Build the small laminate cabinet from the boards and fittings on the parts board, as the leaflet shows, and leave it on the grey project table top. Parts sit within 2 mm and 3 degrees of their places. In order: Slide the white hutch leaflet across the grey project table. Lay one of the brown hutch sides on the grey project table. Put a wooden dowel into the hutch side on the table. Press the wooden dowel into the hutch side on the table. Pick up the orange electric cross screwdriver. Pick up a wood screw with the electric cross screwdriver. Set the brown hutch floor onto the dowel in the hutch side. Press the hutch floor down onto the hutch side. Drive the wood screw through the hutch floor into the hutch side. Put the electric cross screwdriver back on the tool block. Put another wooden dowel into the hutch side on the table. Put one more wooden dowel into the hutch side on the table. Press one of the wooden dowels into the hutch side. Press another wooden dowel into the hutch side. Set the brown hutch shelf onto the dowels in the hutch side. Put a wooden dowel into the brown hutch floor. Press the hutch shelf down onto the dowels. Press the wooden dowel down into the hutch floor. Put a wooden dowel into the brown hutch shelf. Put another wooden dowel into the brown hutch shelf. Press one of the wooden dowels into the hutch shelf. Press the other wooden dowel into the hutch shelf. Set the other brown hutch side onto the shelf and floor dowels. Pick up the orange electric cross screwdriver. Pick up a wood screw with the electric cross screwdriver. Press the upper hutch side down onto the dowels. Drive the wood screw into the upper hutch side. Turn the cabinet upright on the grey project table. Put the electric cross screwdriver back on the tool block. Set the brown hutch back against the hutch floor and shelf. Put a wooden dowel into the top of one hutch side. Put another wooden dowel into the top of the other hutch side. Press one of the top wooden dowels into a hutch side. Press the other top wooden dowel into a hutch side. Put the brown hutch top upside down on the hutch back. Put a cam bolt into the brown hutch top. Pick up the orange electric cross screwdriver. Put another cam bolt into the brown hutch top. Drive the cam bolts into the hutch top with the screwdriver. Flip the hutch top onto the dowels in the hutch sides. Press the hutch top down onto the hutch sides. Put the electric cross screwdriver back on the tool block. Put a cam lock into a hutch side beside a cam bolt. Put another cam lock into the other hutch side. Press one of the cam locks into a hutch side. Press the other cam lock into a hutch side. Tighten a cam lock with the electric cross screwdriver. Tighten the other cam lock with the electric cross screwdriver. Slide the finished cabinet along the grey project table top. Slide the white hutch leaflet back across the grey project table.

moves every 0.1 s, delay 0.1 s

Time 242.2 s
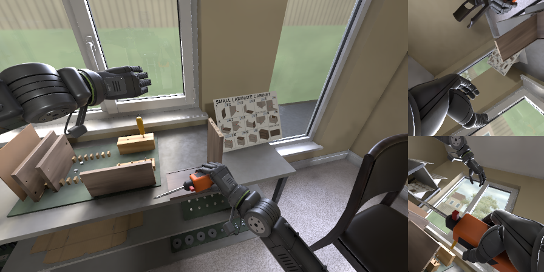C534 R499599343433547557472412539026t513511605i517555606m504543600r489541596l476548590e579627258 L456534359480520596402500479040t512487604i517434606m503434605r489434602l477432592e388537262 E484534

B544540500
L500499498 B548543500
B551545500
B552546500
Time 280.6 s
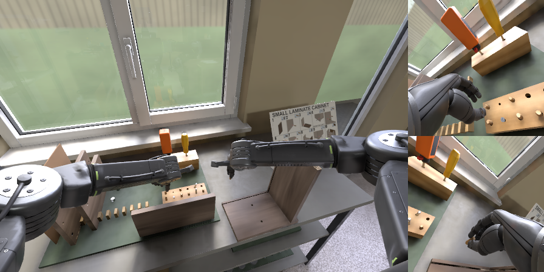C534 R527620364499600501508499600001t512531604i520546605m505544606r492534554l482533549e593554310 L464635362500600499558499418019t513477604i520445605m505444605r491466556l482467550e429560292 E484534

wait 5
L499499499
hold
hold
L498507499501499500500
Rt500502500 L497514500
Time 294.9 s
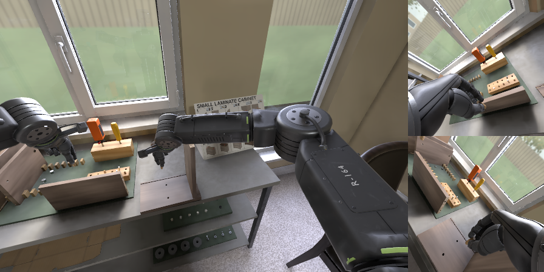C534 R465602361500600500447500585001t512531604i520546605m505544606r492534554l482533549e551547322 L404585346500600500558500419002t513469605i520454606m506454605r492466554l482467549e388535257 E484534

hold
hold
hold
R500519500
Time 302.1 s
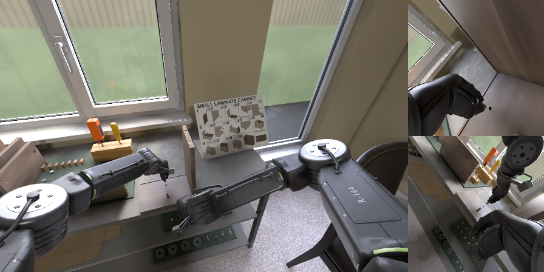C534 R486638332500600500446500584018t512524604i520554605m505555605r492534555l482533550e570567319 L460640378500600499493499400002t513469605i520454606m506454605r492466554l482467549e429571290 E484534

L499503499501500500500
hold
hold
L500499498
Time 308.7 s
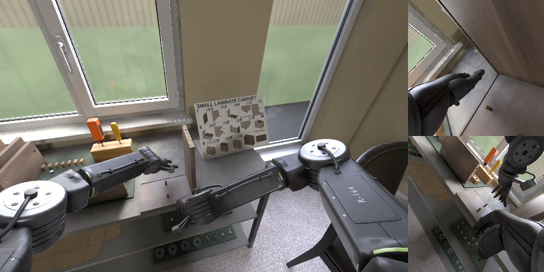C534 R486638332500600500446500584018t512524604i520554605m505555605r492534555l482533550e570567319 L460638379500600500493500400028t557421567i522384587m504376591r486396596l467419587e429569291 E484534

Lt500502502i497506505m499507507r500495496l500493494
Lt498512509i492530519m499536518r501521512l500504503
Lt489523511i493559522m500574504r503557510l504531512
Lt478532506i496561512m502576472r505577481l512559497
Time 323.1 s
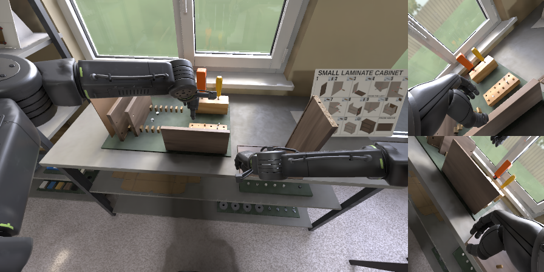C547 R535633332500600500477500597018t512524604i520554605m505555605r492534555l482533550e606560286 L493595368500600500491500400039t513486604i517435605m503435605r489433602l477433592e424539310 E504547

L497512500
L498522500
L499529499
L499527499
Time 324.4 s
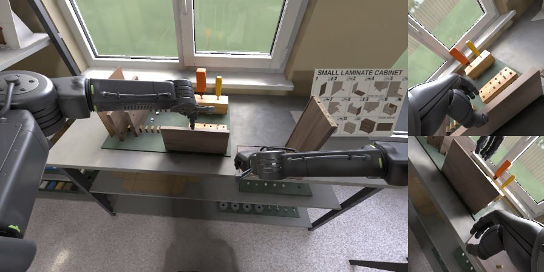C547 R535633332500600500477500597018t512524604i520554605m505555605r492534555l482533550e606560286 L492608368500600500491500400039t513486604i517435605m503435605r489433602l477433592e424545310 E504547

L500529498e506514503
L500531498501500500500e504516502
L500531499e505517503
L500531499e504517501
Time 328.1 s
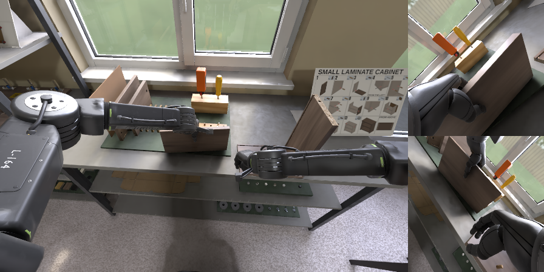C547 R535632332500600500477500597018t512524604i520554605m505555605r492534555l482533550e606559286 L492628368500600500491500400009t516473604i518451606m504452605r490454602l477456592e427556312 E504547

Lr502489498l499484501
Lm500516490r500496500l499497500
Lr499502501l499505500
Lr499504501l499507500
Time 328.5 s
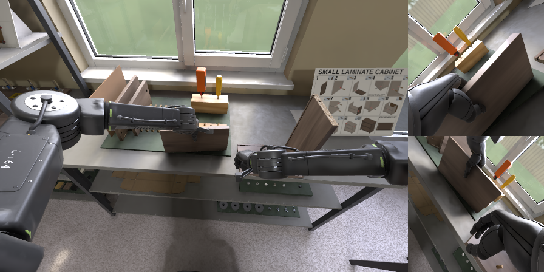C547 R535632332500600500477500597018t512524604i520554605m505555605r492534555l482533550e606559286 L492628368500600500491500400009t516473604i518451606m504452606r491443600l476441593e427556312 E504547

hold
hold
hold
L500491499
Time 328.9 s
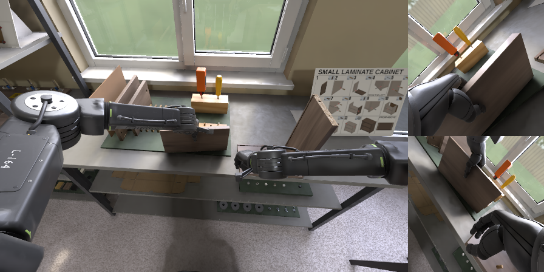C547 R535632332500600500477500597018t512524604i520554605m505555605r492534555l482533550e606559286 L492628368500600500491500400009t516472604i518451606m504452605r490446601l475447593e427556312 E504547

L500482499
L500470499
L500462498e496480499
L500452498e495474498
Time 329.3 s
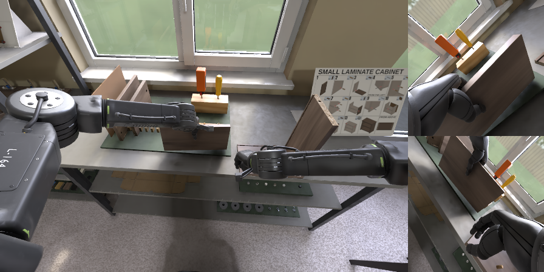C548 R534632332500600500477500597018t512524604i520554605m505555605r492534555l482533550e606559286 L493624368500600500491500400009t516472603i518450606m504452605r490447601l475447593e426553311 E504547

L500447499e495470497
L500449499
L499454499
L500464499
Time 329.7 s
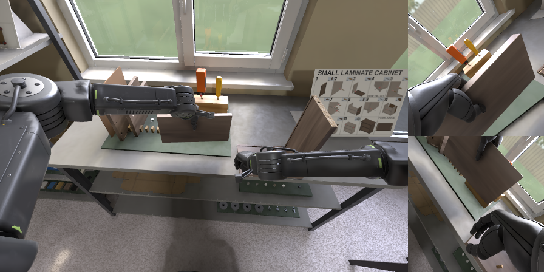C547 R535633332500600500477500597018t512524604i520554605m505555605r492534555l482533550e606560286 L493609368500600501491501400009t516472603i518450606m504452605r490447601l475448593e424546310 E504547

L499474499
L500484499
L500490499
hold
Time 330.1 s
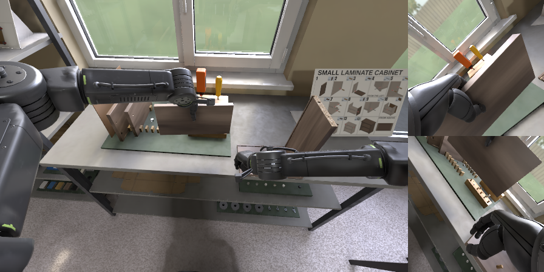C547 R535633332500600500477500597018t512524604i520554605m505555605r492534555l482533550e606560286 L493600368500600500491500400009t516472603i518450606m504452605r490447601l475448593e423541310 E504547

hold
hold
Rt500499500i500501500m500501500 L480499490
L461500482499500500500e464498484
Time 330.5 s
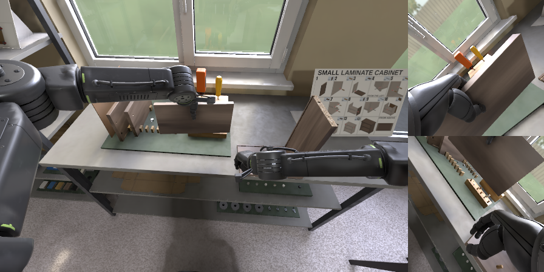C547 R535633332500600500477500597018t512524604i520554605m505555605r492534555l482533550e606560286 L493599368500600500491500400009t516472603i518450606m504452605r490447601l475448593e423541309 E504547

L446501473e449499475
R497498501 L443501468498500499500e447500470
R491498517 L444500464e449500466
R484497536500499500500 L447499461
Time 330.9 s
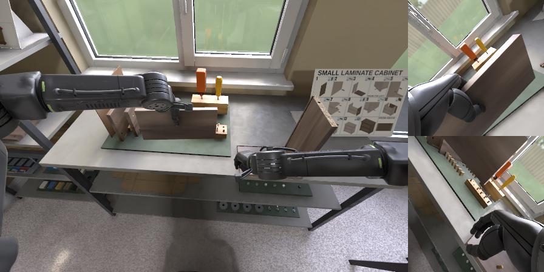C547 R534633333500600500477500597020t512523604i520555605m505556605r492534555l482533550e606560286 L476600360501600500491500400009t516472603i518450606m504451605r490447601l475448593e410541303 E504547

R477497550 L449498458
R475496556 L451497456500500500500
R474496557501499500500e458497527 L454497453501500501500
R473495557501498500500 L459496452
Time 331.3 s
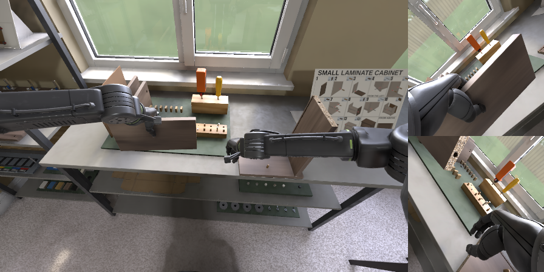C547 R527633349500600499476501597020t512523604i520555605m505556605r492534555l482533550e598559293 L459599346501600500491500400009t516472603i518450606m504451605r490447601l475448593e393542289 E504547

R474495557 L472496464
R474495557
R475495557501499501500
R475496557
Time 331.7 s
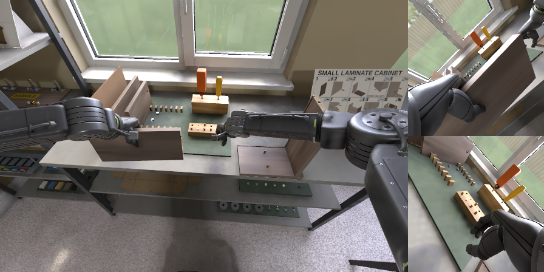C547 R519631368501600499474501597020t512523604i520555605m505556605r492534555l482533550e583559302 L451599336501600501491501400009t515472603i518450606m504451605r490447601l475448593e383545275 E504547

R477496552501499500500
R480496544502499500500
R485497532502499500500
R490497522
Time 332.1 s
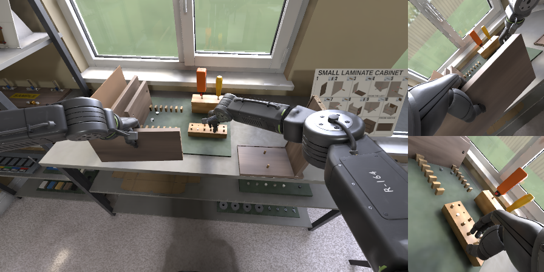C547 R511630385500600499473501596020t512523604i520555605m505556605r492534555l482533550e564563306 L450599336500600500491500400009t515472603i518450606m504451605r490447601l475448593e383545275 E504547

R495499513
R498499506
hold
hold
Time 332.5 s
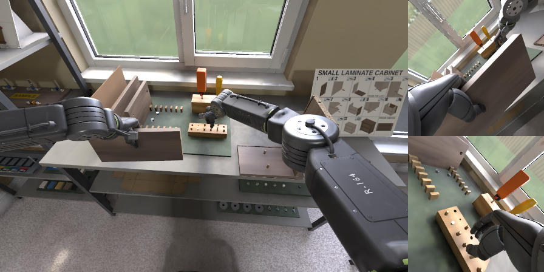C547 R509630390500600500473501596020t512523604i520555605m505556605r492534555l482533550e554566306 L450599336500600500491500400009t515472603i518450606m504451605r490447601l475448593e383545275 E504547

R501499499
hold
hold
hold
hold
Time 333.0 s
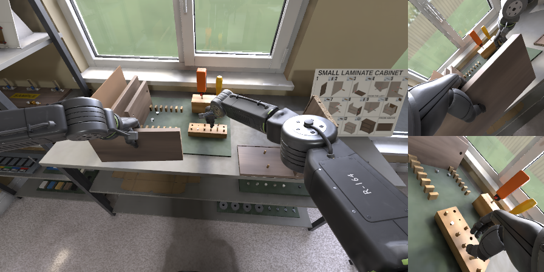C547 R509630390500600500473500596020t512523604i520555605m505556605r492534555l482533550e554566306 L450599336500600500491500400009t515472603i518450606m504451605r490447601l475448593e383545275 E504547

hold
R502498497
L502497498
R502498497
hold
L501498499
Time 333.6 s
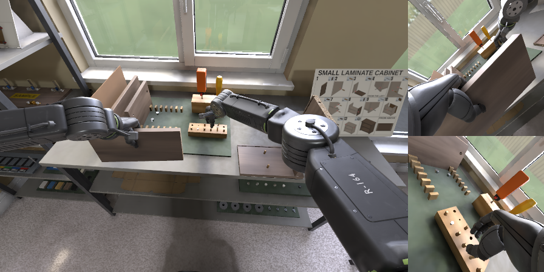C547 R509630390500600500473500596020t512523604i520555605m505556605r492534555l482533550e554566306 L451599336500600500491500400009t515472603i518450606m504451605r490447601l475448593e383545275 E504547

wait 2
R502506497
R503513496
R503517496
R502516497
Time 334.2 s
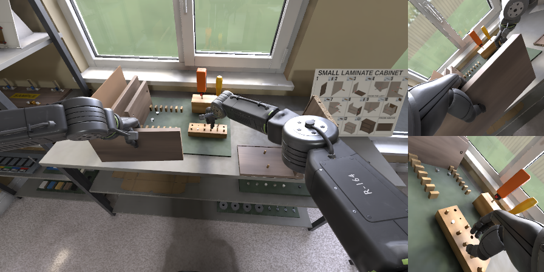C547 R510632390500600500473500596020t512523604i520555605m505556605r492534555l482533550e554567306 L451599336500600500491500400009t515472603i518450606m504451605r490447601l475448593e383545275 E504547

R501515497
R501513498
hold
R501504498
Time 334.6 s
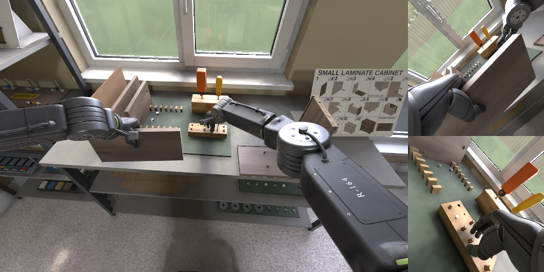C547 R510637390500600500473500596020t512523604i520555605m505556605r492534555l482533550e552571305 L451599336500600500491500400009t515472603i518450606m504451605r490447601l475448593e383545275 E504547

hold
hold
hold
Rt500505500i500495500m500495500
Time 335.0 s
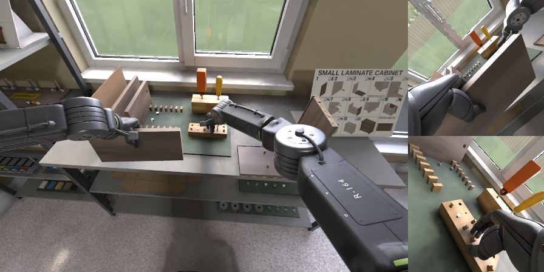C547 R510639390500600500473500596020t512523604i520555605m505556605r492534555l482533550e551571305 L451599336500600500491500400009t515472603i518450606m504451605r490447601l475448593e383545275 E504547

hold
Ri500495500m500495500
Rt500504500i500495500m500495500
Rt500502500i500498500m500498500
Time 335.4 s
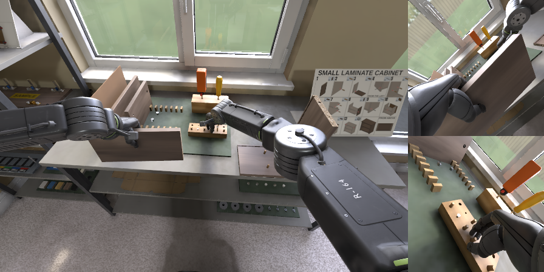C547 R510639390500600500473500596011t512528604i520551605m505551605r492534555l482533550e551571305 L451599336500600500491500400009t515472603i518450606m504451605r490447601l475448593e383545275 E504547

Rt501504499i499497499m500497499r500500499l500500499
Rt501507498i499496498m500496498r500500497l500500498
Ri499496499
Rr500500498l500500498
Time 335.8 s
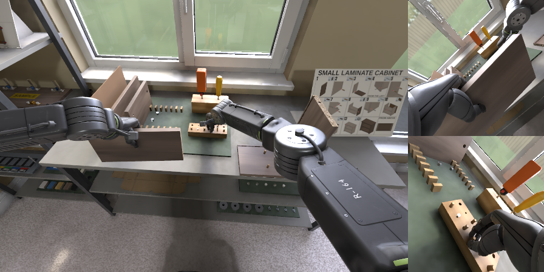C547 R510639390500600500473500596003t513532604i520547605m505547605r492534554l482533549e551571305 L451599336500600500491500400009t515472603i518450606m504451605r490447601l475448593e383545275 E504547

Rr500500498l500500498
Rr500500498
Rt500505499i500497499r500500498l500501498
Rr500501498
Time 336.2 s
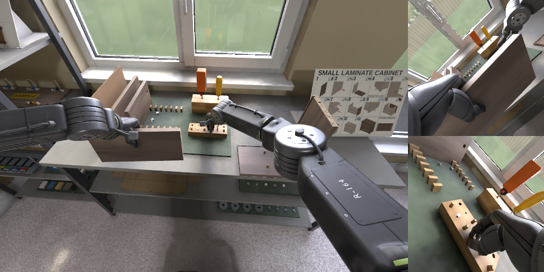C547 R510639390500600500473500596001t513532604i519547605m505546604r492534551l482533547e551571305 L451599336500600500491500400009t515472603i518450606m504451605r490447601l475448593e383545275 E504547

Rl500501498
R501498497i499497499m500497499
R501495498r500501499
R501491498e500493502
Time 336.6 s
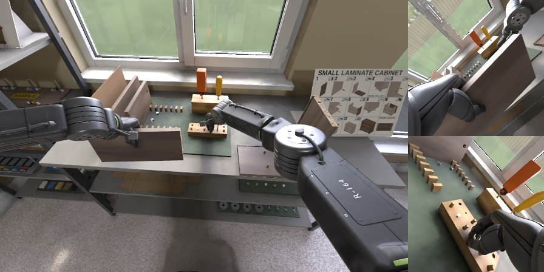C547 R510639390500600500473500596001t513533604i520546605m505546604r492534549l482534544e551571305 L451599336500600500491500400009t515472603i518450606m504451605r490447601l475448593e383545275 E504547

R501488498
R501486497
R501483497t500504499m499498500
R501479498t500503499l500500501
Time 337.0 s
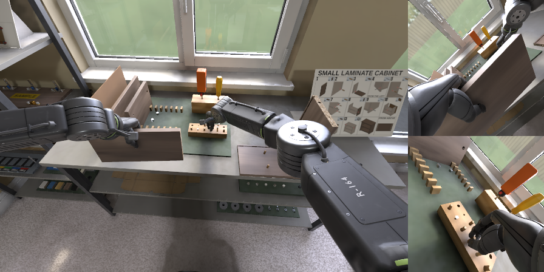C547 R510636390500600500473500596001t513533604i520546605m506546605r492535549l482534544e553569305 L451599336500600500491500400009t515472603i518450606m504451605r490447601l475448593e383545275 E504547

R501477498i500498500m500499500r500500501
R501476498t501502499
R501479497t501501500i500499500r500499502l501499501
R501484498r500499502l501499502
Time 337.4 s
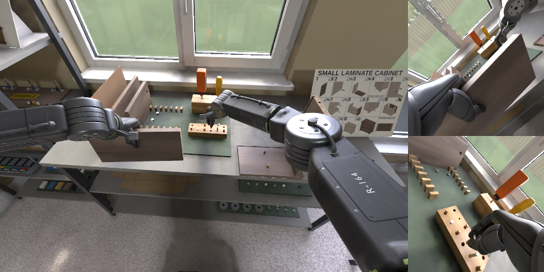C547 R510629390501600500473500596001t513533604i520546605m505546605r492535549l482534545e556565306 L451599336500600500491500400009t515472603i518450606m504451605r490447601l475448593e383545275 E504547

R502490498t500501500m500500499r500499502
R501494498t500501500r500500502l500500502
Rm500501500
hold
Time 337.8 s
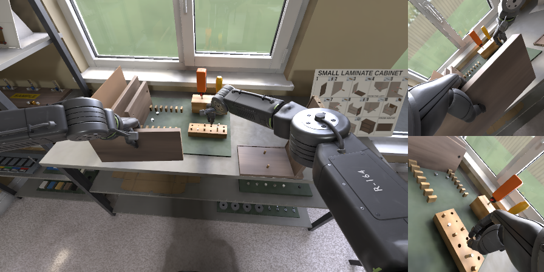C547 R510625390500600500473500596002t513532605i520546605m505546605r492534552l482533547e557562306 L451599336500600500491500400009t515472603i518450606m504451605r490447601l475448593e383545275 E504547

Rt500501499r500500501l500500501
Ri500500499
Rm500499500
hold
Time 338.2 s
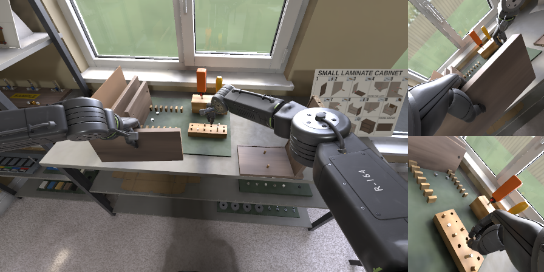C547 R510625390500600500473500596002t513532604i520546605m505547605r492534553l482533548e558562306 L451599336500600500491500400009t515472603i518450606m504451605r490447601l475448593e383545275 E504547

R511494497t500504499i499498500m500498499r500500499l500500499 L505493500503503502500
R530485496 L513484503507507506500
R548475495t500504499i499497499r499500498l500500498e545481497 L521475506511511510500
R559471495t500504499r499500498e552479492 L527469508513513512500
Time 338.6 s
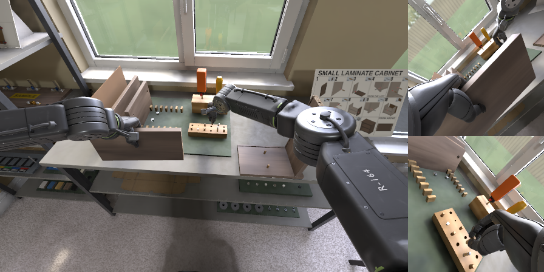C547 R513624389501600500473500596001t513532604i520546605m505546605r492534553l482533548e561561306 L452597336498600503488502401009t515472603i518450606m504451605r490447601l475448593e384544276 E504547

R562469494t500505499m500498500r500500498l500501498e551479489 L528468508514514513500
R561469494t501506498i500497499m500497499r500501498e547482487 L526469508514514513500
R561468494l500501498 L525469508514514512500
R561468494t500504498m500498499 L525469508513514512500
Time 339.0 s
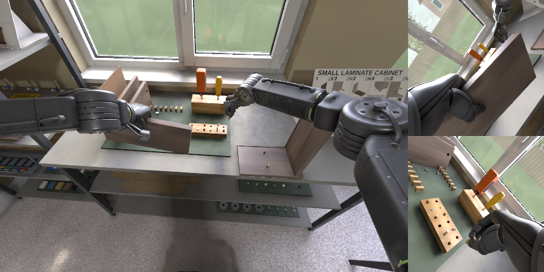C547 R531614388500600501473499596000t513533604i520546605m506546605r492534550l482534546e578554303 L459588340486597519472514405009t516472603i518450606m504451605r490447601l475448593e388539282 E504547

R551473495t500502499i499499499l501500500 L525469508513514513500e519481516
R533483496t500501500i499499500m500499500 L526470508514515513500e518481514
Rt500504499i499498500m499498499 L525470508514515513500e518481512
Rt500506498i499497499 L524470508514515512500
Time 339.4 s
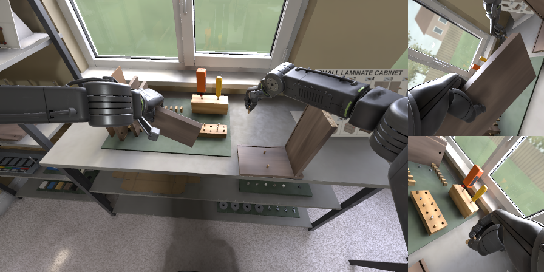C547 R548605387500600500473500596001t513532604i520546605m506546605r491535550l482534545e590550298 L467578344476590536454523414009t516472603i518450606m504451605r490447601l475448593e394533288 E504547

L524470508514514512500
Rt500503499i500498499 L524469508514514512500
Rt500504499i500497499 L523471507513513512500
Rt501505499m500497499 L521474506512512511500
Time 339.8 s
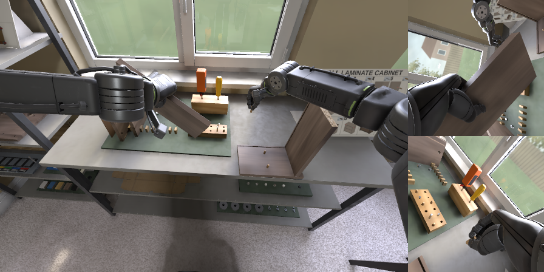C547 R550605387500600500473500596000t513533604i520546605m505545605r491535550l482534545e591550298 L475568347472579554437528427009t516472603i518450606m504451605r490447601l475448593e399528291 E504547

Rr500500499l500500499 L517479504510510509500
L512485503507508506500
Rt500503499m500499499 L507489502505505504500
Rt500501500i499498500r500500501l500500501 L504493501
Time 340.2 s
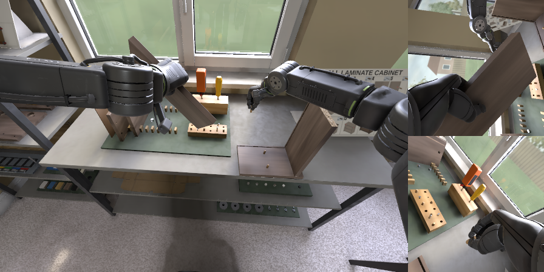C547 R549605387500600500473500596000t513534604i520546605m505545605r492535549l482534544e590550298 L481560350471569567426528439009t516472603i518450606m504451605r490447601l475448593e403525293 E504547

Ri499499500m501500500r500500502
Rt500501500l500499502
Rt500501499r500499502l500499502
Rr500499502
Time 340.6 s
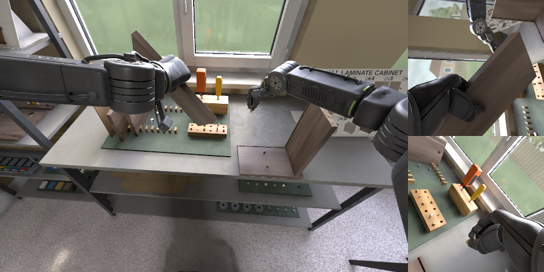C547 R549605387500600500473500596000t513533604i520546606m505545605r492535550l482534545e590550298 L482559351471567569424528441009t516472603i518450606m504451606r490447601l475448593e403524293 E504547

Rt500500499l501500502
Ri500499500r500500501
Rr500500501
Rt500504499i500498499
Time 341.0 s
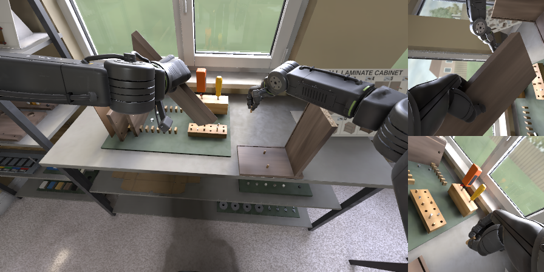C547 R550605387500600500473500596002t513532604i520546606m506545605r492534553l482533548e590550298 L482559351471567569424528441009t516472603i518450606m504451606r490447601l475448593e403524293 E504547

Rt500506498i499496498m499498499r500500499l500500499
R499500499t500506499r500500498l500500498
hold
Rt501506499m500498499r500500498l500500498
